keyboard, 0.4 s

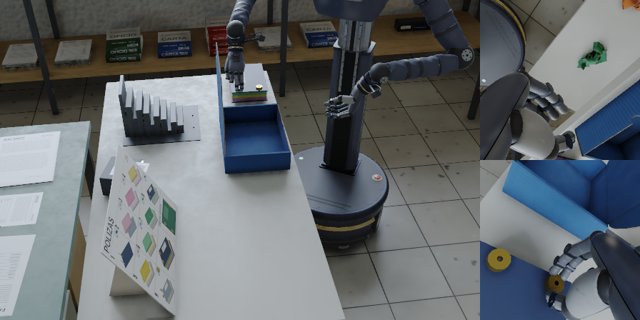R -21 1178 1966, 1 100 0, -5 1 -100, 18, tips 14 29 124, 24 62 125, 7 63 125, -10 40 59, -21 40 53. L 304 1140 1735, -97 21 8, -21 -98 2, 24, tips 15 -28 124, 21 -66 125, 4 -66 125, -12 -67 122, -28 -69 109. Base. Camera 2046, -1 62 78, 100 2 0

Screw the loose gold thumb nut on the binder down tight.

R> w1 e38 x15 middle -1 -1 0 ring 0 1 -1 little 0 1 -1
